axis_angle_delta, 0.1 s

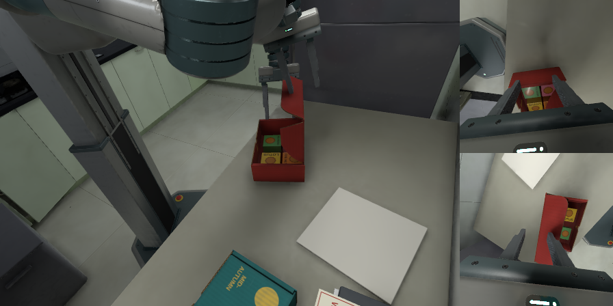R 595 -73 255, 21 -2 -98, -97 8 -21, 55. L 533 59 79, -3 -33 -95, 100 -8 0, 80. Base. Camera 524 -706 585, -19 74 -65, 98 10 -18

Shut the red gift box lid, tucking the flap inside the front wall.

right position: -5.3 0.4 -2.5; rotation: -0.05 1.00 0.02 1.2; gripper: 5.5
left position: -0.3 0.2 -1.3; rotation: 0.99 -0.02 0.12 1.3; gripper: 8.1
base: 0.0 0.0 0.0
